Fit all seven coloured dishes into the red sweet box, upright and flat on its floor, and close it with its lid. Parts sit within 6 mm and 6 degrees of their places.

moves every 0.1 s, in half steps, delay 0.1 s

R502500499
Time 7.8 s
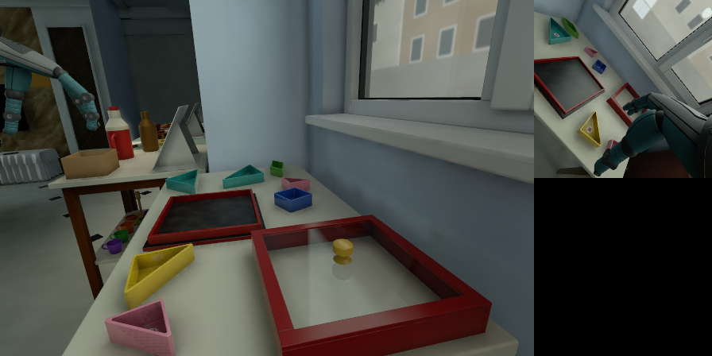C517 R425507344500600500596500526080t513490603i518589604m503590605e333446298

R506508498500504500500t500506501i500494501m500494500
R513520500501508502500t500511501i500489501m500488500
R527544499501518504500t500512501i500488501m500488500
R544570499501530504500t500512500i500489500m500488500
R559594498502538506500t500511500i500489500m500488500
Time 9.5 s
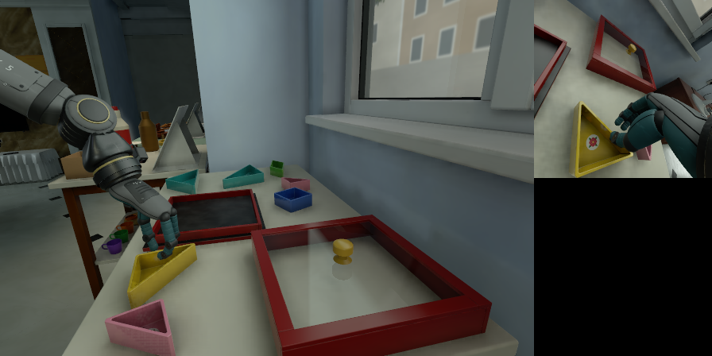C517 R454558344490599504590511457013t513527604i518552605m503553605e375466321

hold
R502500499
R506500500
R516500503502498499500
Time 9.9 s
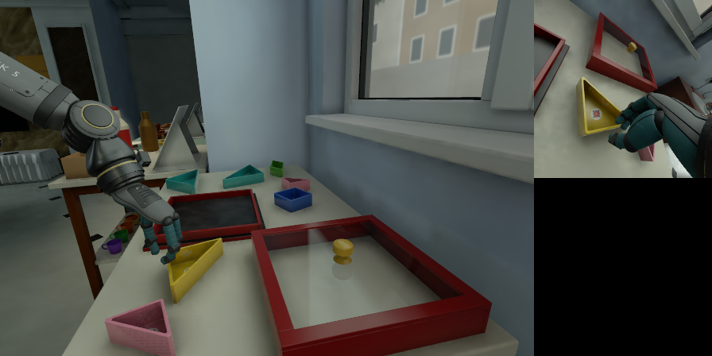C517 R455559344491599504590510457017t513525605i518554605m503554605e376466321

R532500505502494499500
R546502509502492499500
R553508510500490500500
R548518510500492500500
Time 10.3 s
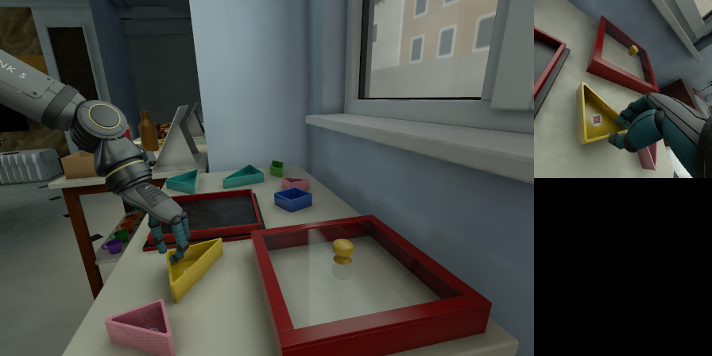C517 R459559345491599505590510459017t513525605i518554605m503554605e378468321

R534532507500494500500
R520540501t500503500i500497500m500497500
R508540499t500505500i500494500m500495500
R503540501t500505500m500496501
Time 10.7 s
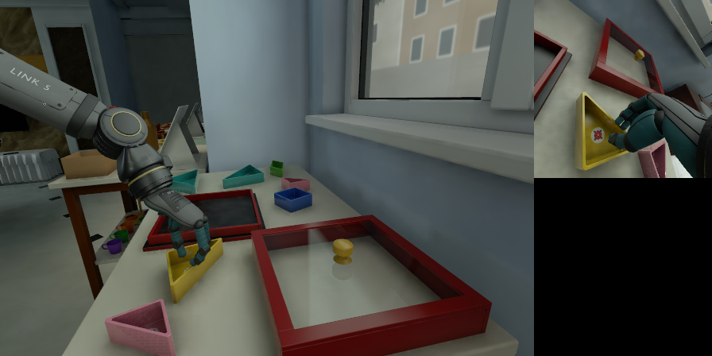C517 R465562346491599504592510462014t513525605i517551605m504553605e383474322

R497538503501498502500t500505500i500498501m500497501
R493538505t500505500i500499501m500497501
Rt500505500m500498502
Rt500505500i501501502m500499502
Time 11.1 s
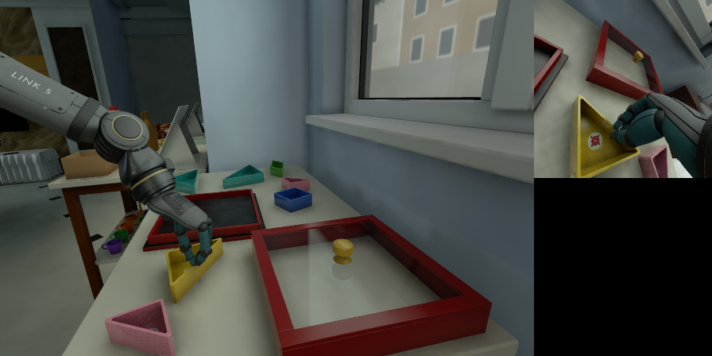C517 R467563346493600505592508462000t513531605i517542603m504544603e384475322

Rt500505500i501502503m500500502
Rt500505499i501502502
Rt500508498
Rm500504503
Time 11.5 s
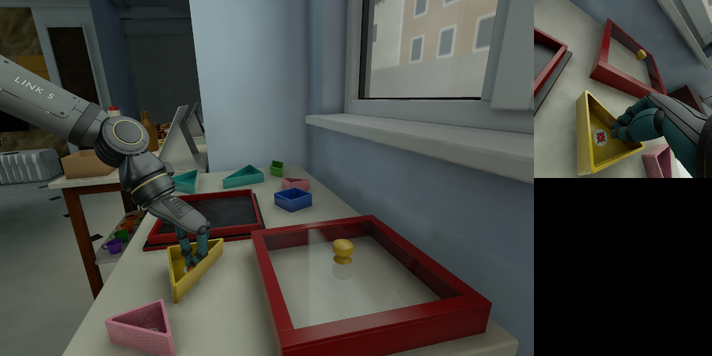C517 R466564346492600504592509463000t513532606i518541605m504537602e384476322

Rt500508498
Ri499500500
hold
hold
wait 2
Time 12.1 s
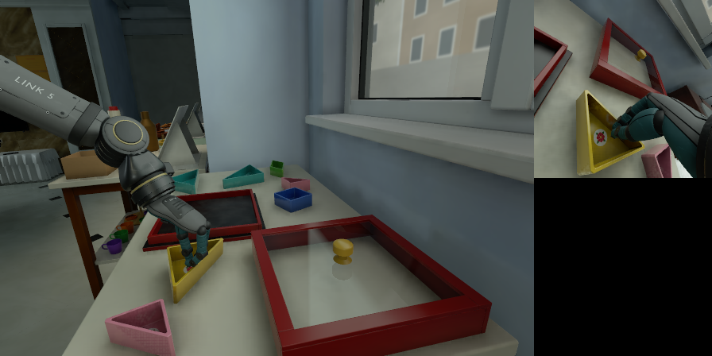C517 R466564346492600504592509463000t513533606i517541605m504537602e384476323

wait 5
Rt500507498i501501500
hold
hold
Ri500501500
Rt500507497
hold
hold
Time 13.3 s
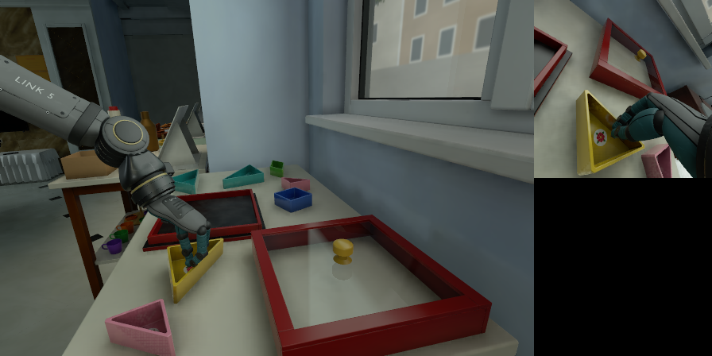C517 R466564346492600504592509463000t513534605i518542604m504537602e384476322

R496518501
R496512501
R496502501
R496490501
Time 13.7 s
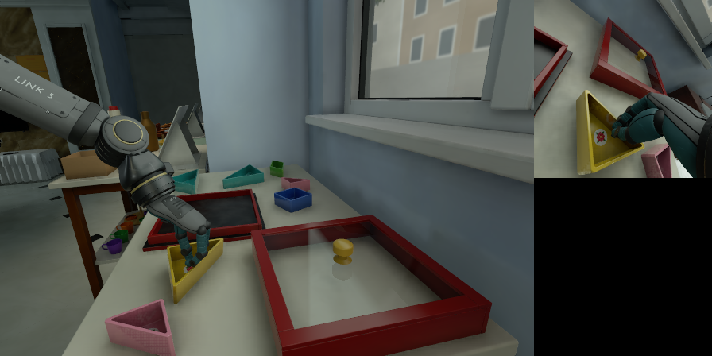C517 R466564346492600504592509463000t513534605i518542604m504538602e383476322

R498480501t500503499i500503501m499505503
R499470498t499495500i500507501m499510502
R499468498t499490500i500511501m500513502
R499476498t500489500i500509500m500511500
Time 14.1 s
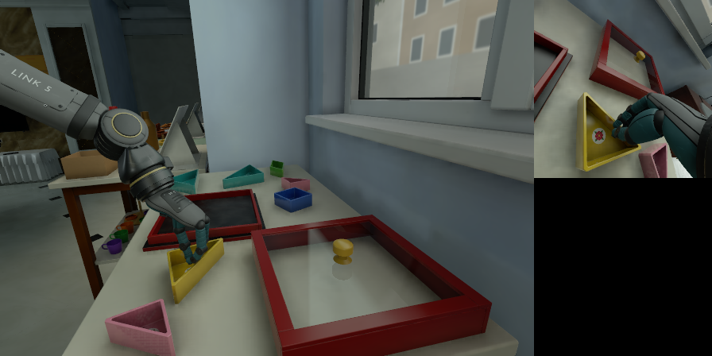C517 R465561346491599504592510463001t512533604i518547605m503545605e383474322

R500484500t500493500
Rt501497500i500502500
hold
hold
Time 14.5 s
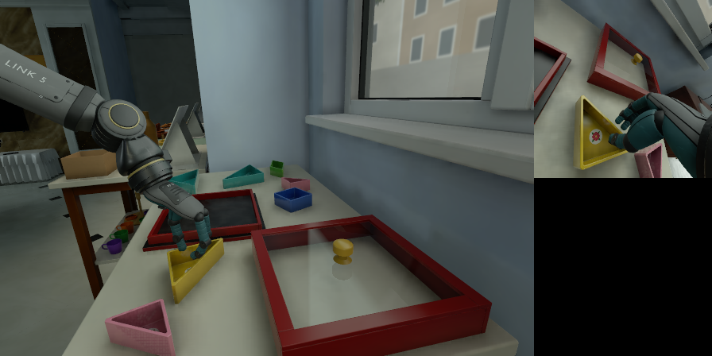C517 R465559346491599504592510463017t513524604i518554605m503554605e382473321

hold
R506500500
R513502500
R522510501500498500500
R525520504
R520532503
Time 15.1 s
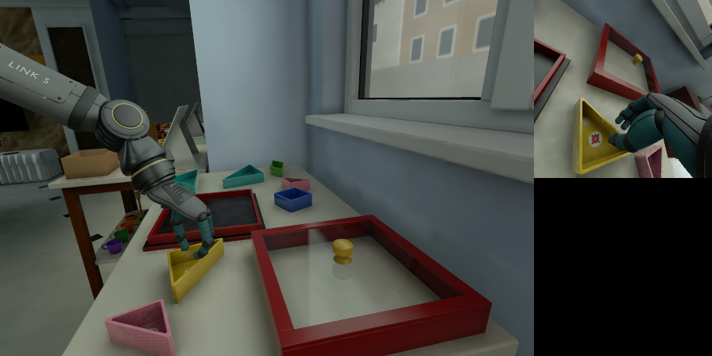C517 R467559347491599504592510463017t513524605i518555606m503554605e383474321

R513540502500498500500t500503500i500496500m500497500
R506538500t500506500i500494500m500495500
R504530499i500494500m500495500
R502518499t500505500i500494500m500495500
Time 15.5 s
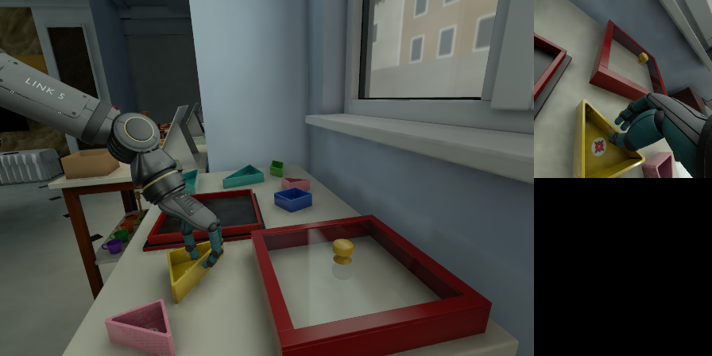C517 R470565347490599504593510464012t513527605i518551606m503552605e386479322

R499508498500500500500t500505500i500494500m500495500
Rt499500500i500494500m500495500
Rt500499500i500495499m500495500
Rt500507498i499494498m500499499
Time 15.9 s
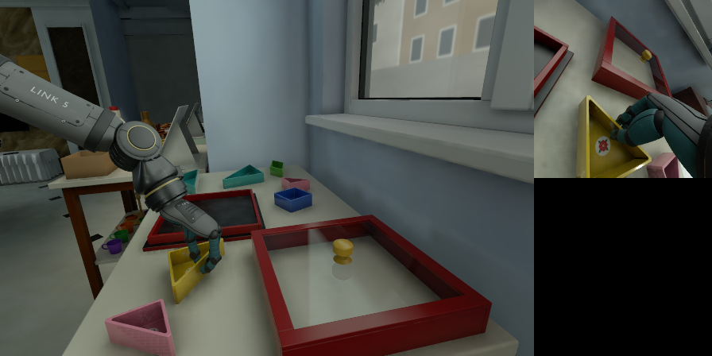C517 R470567347490599504593510464002t513531605i518545606m503546606e386480322

Rt502518494i499491496m500497498
R501494502500498500500t503528487i498487493m501495496
R498484505500494500500t503528487i498486493
R492464518500484500500t503528487i497484492m501493497
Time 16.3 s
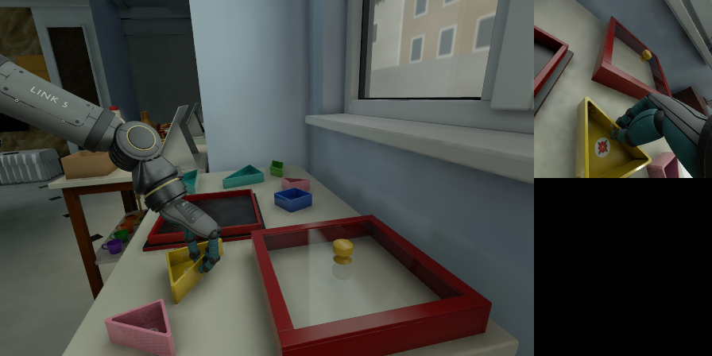C517 R469567347490599504593510464000t513531605i519542606m503544604e386480323

R483442536499468498500m500491496
R474434556501452497500
R467442572501438497500i497483492m500490495
R463460580501430497500
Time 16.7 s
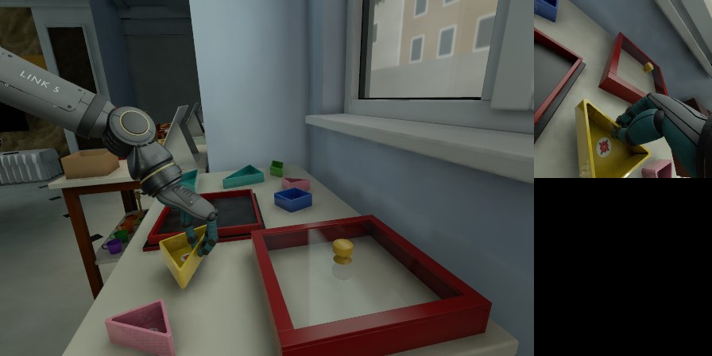C517 R467560352491600502597510478000t512533604i518543606m504545605e384475321

R461478585499424498500
R460490587499424498500
R460496589500422500500
R460498589500424500500t505526488
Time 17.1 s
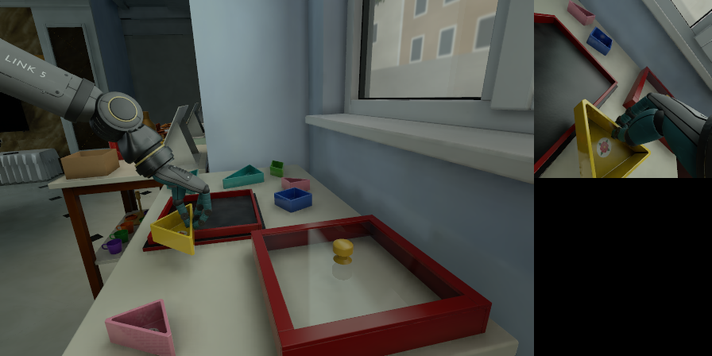C517 R461555365492600498598508517000t512533605i519543606m506545605e382471319

R460498587501422502500
R461498585501424502500
R462500582499428503500
R469502571499438503500
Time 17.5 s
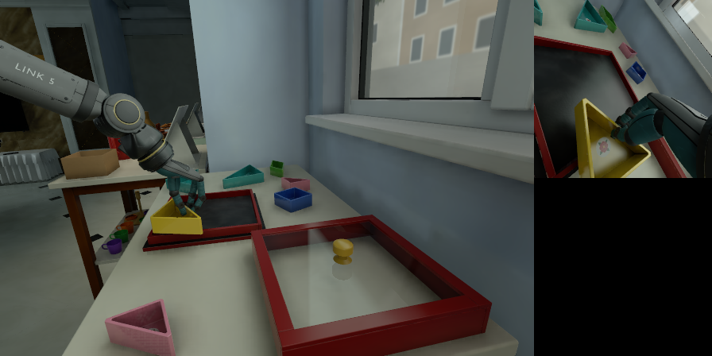C517 R455555379493600494582509556000t513532605i519543606m506545605e386475316

R475504554499452503500
R485504533501468502500
R491502516t505527487m498490495
hold
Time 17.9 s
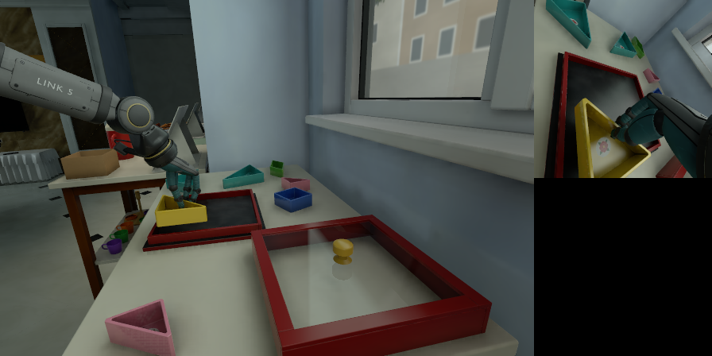C517 R450556389494599491562510578000t513532605i519543606m506545605e390481316

R498498501
Rm502493496
hold
hold
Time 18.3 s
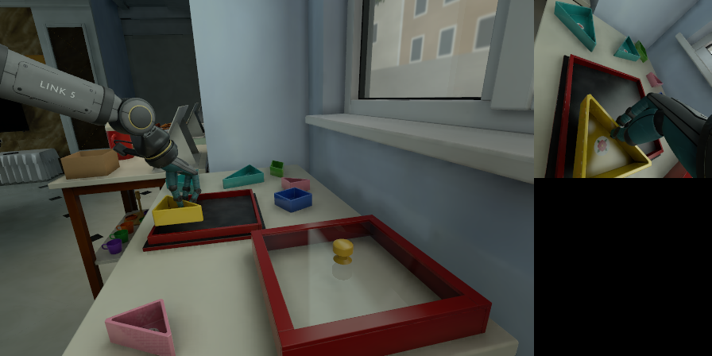C517 R450556390494599492559510580000t514532605i518543606m502543604e390482316

R499498498501498502500
R499500498501496504500
R499506498502492506500
R500514500504492505500
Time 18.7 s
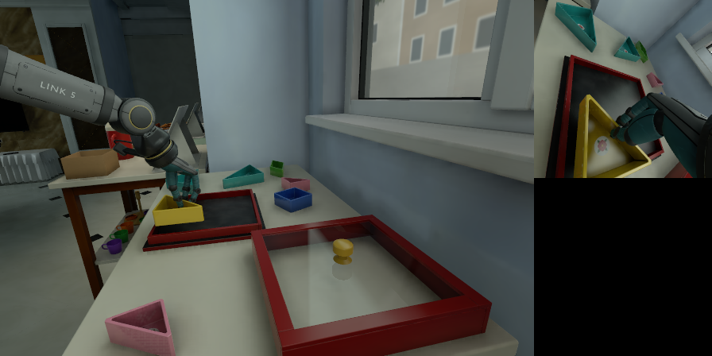C517 R450556390493599492559510580000t514532605i518543606m503543604e390482315

R500524500
R500532500503496503500e512524493
R499534496e511522496
R498530494e509516495
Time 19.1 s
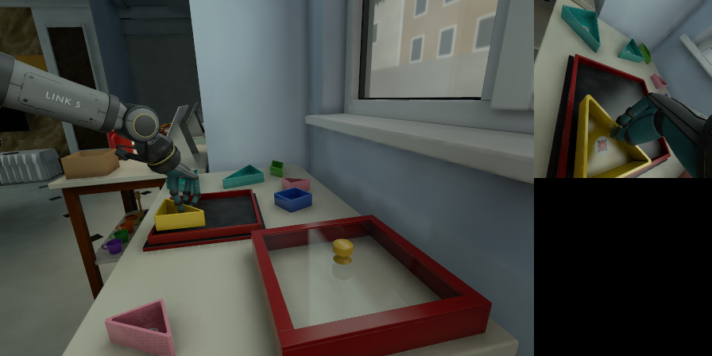C517 R450560390491599493556510582000t514532605i518543606m503543604e392485315

R495522491e504506494
R492512490e501496491
R491506488e499492492
R492500490e497490492
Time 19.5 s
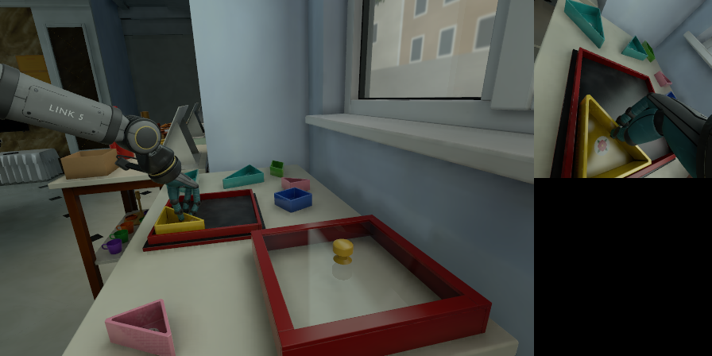C517 R449564389491599494555510583000t514532605i518543606m503543604e393487314

Re499494496
hold
Rt503527486
hold
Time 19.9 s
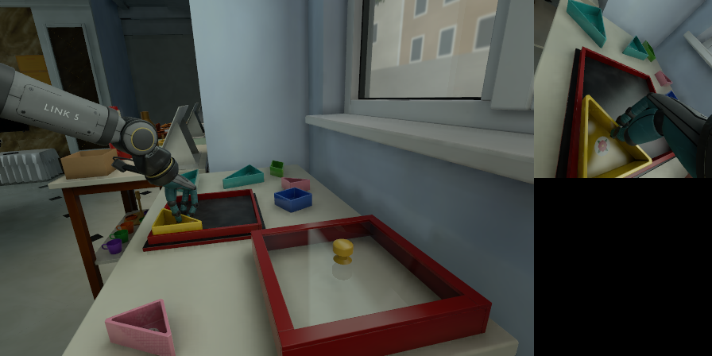C517 R448564388491599494555510583000t514533605i519543606m503543604e393486313

hold
hold
hold
R501498497
R501498496
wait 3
R500500500t502520491i498486494m501494497
Rt500507498i499495498m500498499
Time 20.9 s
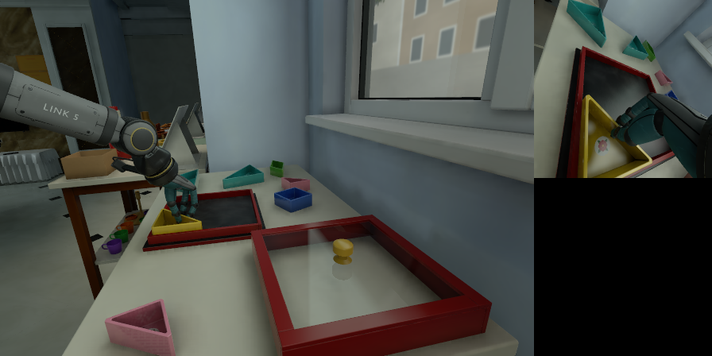C517 R448564388491599494555510583000t514533605i519543606m503543604e393485312

Rt500499500i501500500m500501500
Rt501499500i502501500
R499498498t501499500i501502500m500502500
R499494498t501499500i501503500m500503500
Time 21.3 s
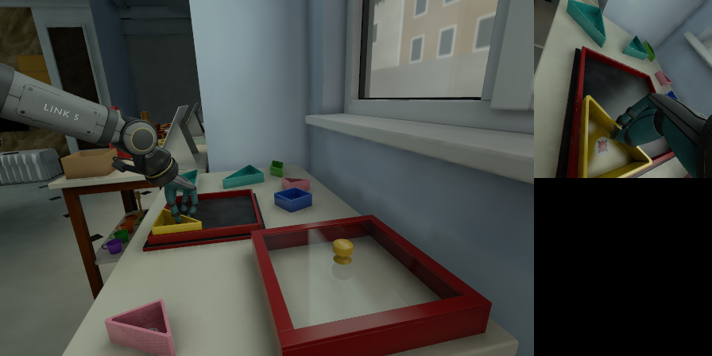C517 R448564388491599494555510583002t513530605i518545606m503544605e393486313

R499486498t500496499i500507499m500506500
R501476497t500498499i500505499m500503500
R504458492t499494500i500507500m500507501
R509444484499502498500t499497500i500505500
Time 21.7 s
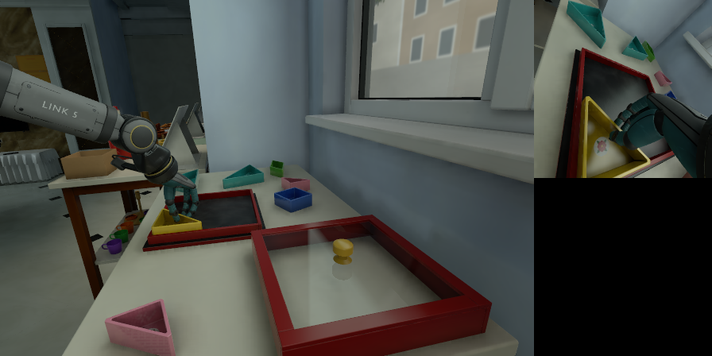C517 R448563388491599494555510583009t514528604i518550605m503549604e393485312

R522446460497506499500i499503500
R535460432496510501500
R552478402496514501500
R563490381497516503500
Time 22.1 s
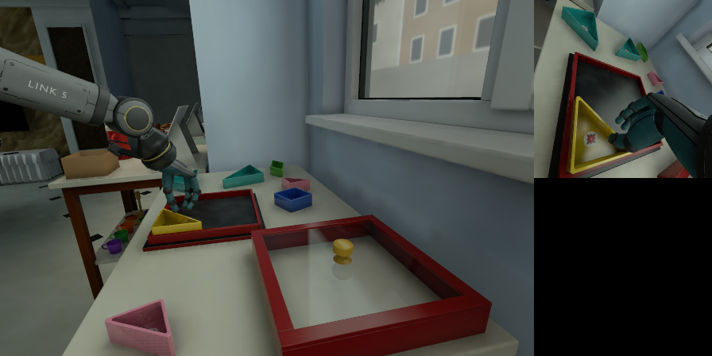C517 R451555383491599493557511581017t513525604i518554605m503554605e391481309

R570496370496516501500
R572498365496518501500
R572500365496518501500e509516443
R571500363494518502500e509522448
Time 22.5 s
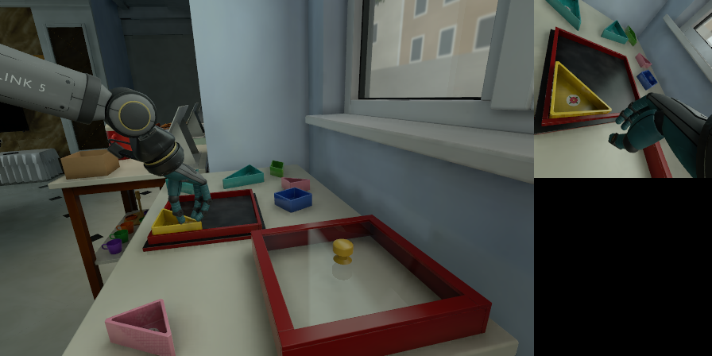C517 R461554364489599492564513576017t513525604i517554605m503554605e392481300

R571500363494518502500e511528453
R571500363494518502500m501500500e512532462
R569500368494518502500e512536468
R564500379496518499500
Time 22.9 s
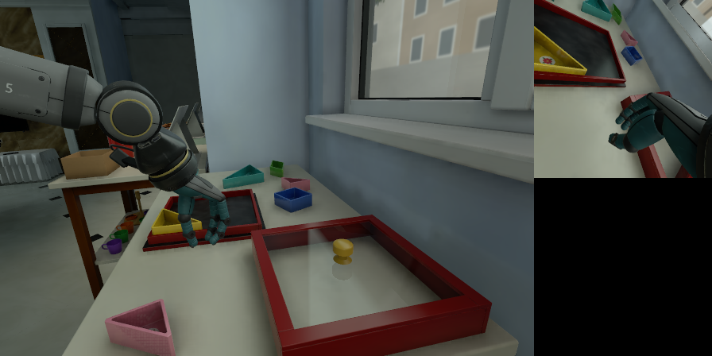C517 R473554342487599491571516569017t513525604i517554605m503554605e394485293

R552502402496514499500
R538502429497510499500
R521502458
hold
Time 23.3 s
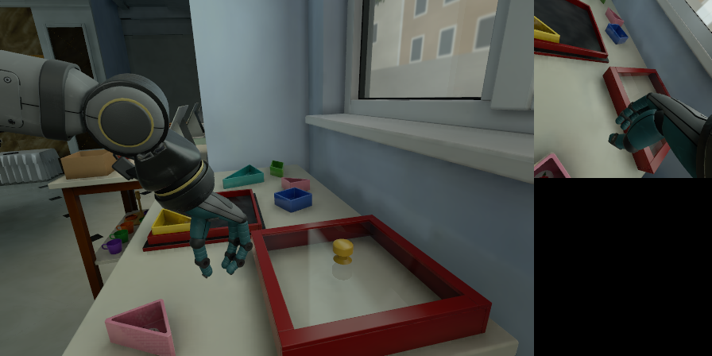C517 R482554325486599490577517562017t513525604i517554605m504555606e396490289

hold
hold
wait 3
R501498502
hold
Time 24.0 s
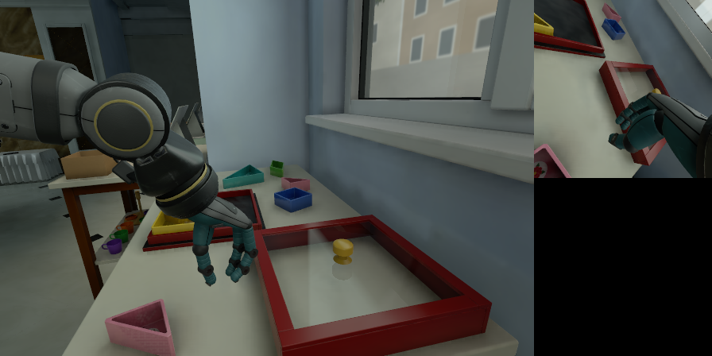C517 R483554323486599490577517561017t513525604i517554605m504555606e396491289

R499498503
hold
hold
hold
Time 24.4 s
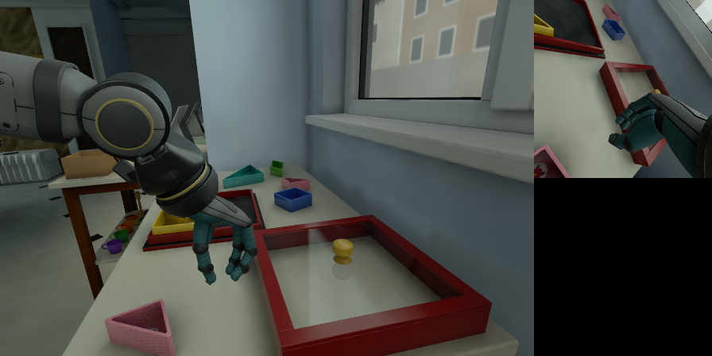C517 R483554323487599490577517561017t513525604i517554605m504555606e396491289

hold
B502504500
B506510499
B511518498
B516526497
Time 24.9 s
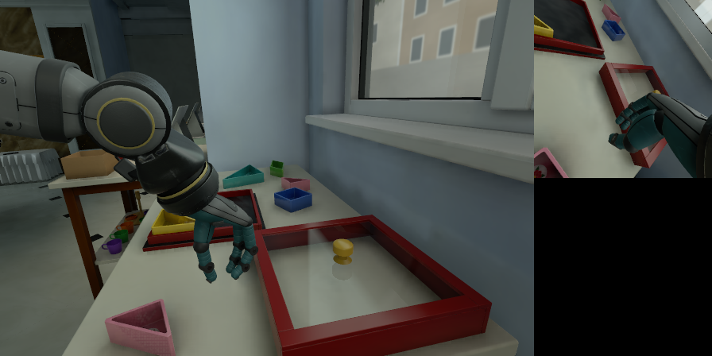C517 R483554325487599490577517561017t513525604i517554605m504555606e397491291

B521534496
B525540496
B529546495
B532551494
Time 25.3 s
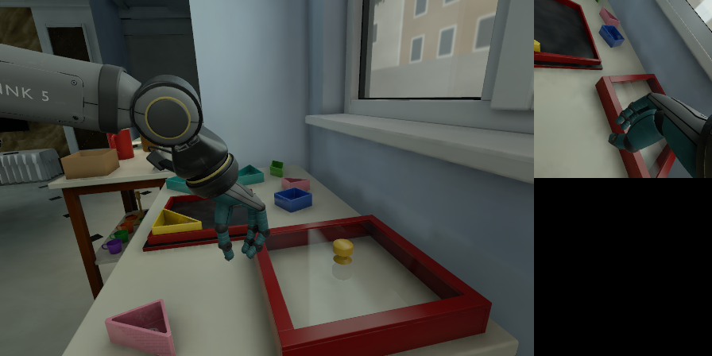C517 R488554338486599490578517560017t513525604i517554605m504555606e401491305

B534555494
B536559494
B538562493
B539563493
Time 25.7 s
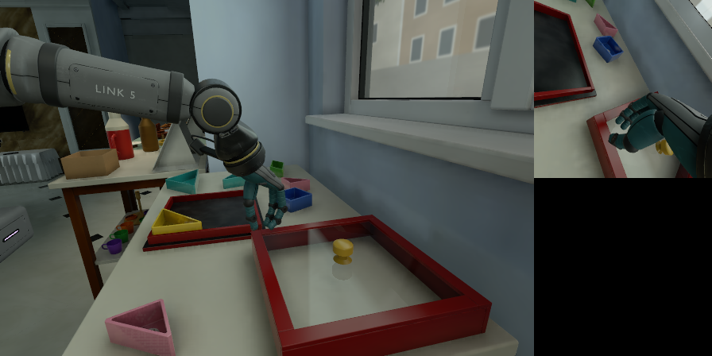C517 R496554360486599490579517559017t513525604i517554605m504555606e409491328

B540563493
B540563493
B539562493
B536560494
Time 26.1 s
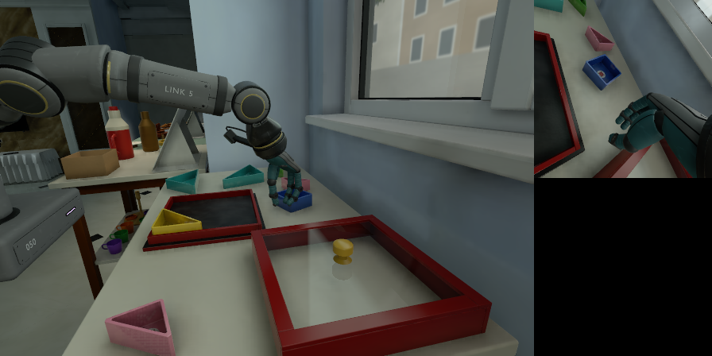C517 R506554385486599490580517558017t513525604i517554605m504555606e418491355

B534556494
B532552494
B529547495
B525541496
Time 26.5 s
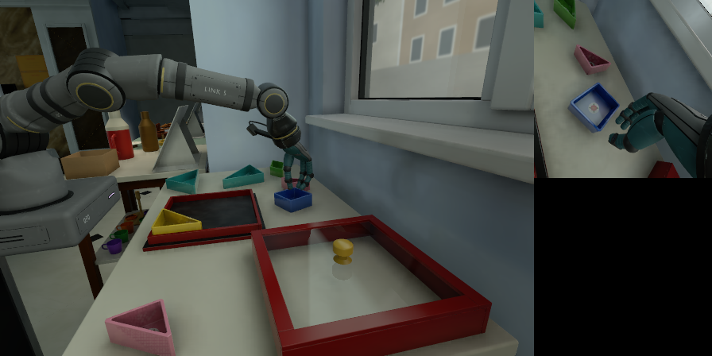C517 R516554408486599490581517556017t513525604i517554605m504555606e427491380

B521534496
B517527497
B513520498
B508512499
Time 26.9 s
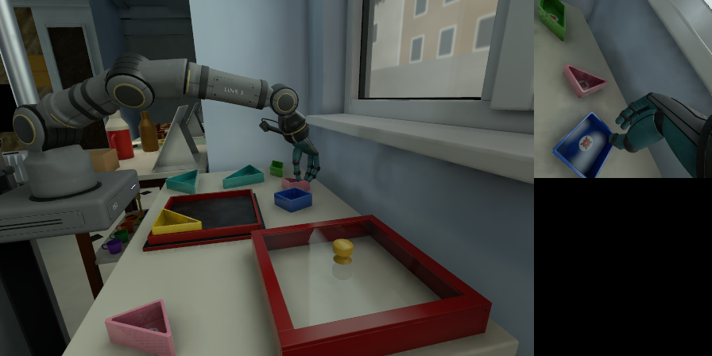C517 R522554423486599491582517555017t513525604i517554605m504555606e433491395

hold
hold
hold
hold
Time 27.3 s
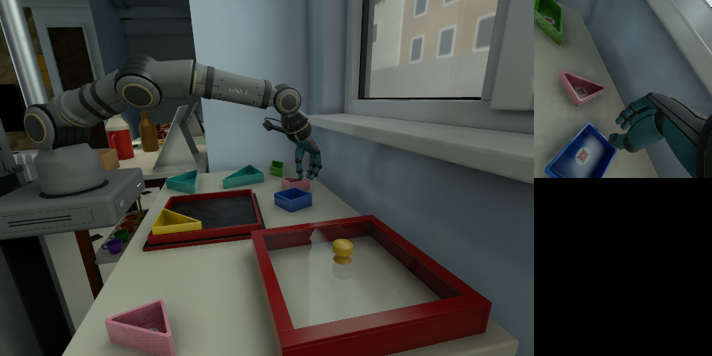C517 R523554426486599491582517555017t513525604i517554605m504555606e434491398

hold
R497506499
R495514498
R492530496500502500500
